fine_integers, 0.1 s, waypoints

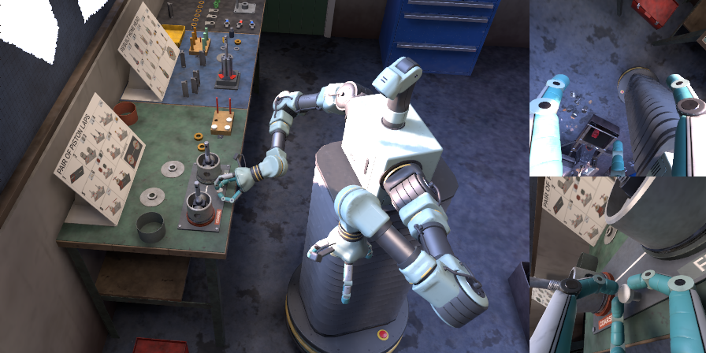R 518 -252 42, 93 -6 -37, -37 2 -93, 19, tips 0 -8 133, 20 12 133, -19 11 132. L 305 368 385, 0 0 -100, 72 -70 0, 142, tips 0 82 147, 71 -41 147, -71 -41 147. Base. Camera 660 926 1390, -18 -65 -73, -97 25 2
51828,-25158,4249,-14434,15418,-10444,1945,0,-800,13258,2012,1160,13308,-1903,1094,13226,30454,36790,38495,-28945,-12209,4,14210,0,8199,14658,7108,-4104,14653,-7108,-4104,14653,0,0,0

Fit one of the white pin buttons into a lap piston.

51835,-25143,4163,-14512,15430,-10398,1852,0,-800,13158,1812,1060,13207,-1874,1100,13204,30460,36765,38501,-29011,-12232,57,14210,0,8202,14656,7110,-4105,14652,-7109,-4104,14653,-9,23,-12
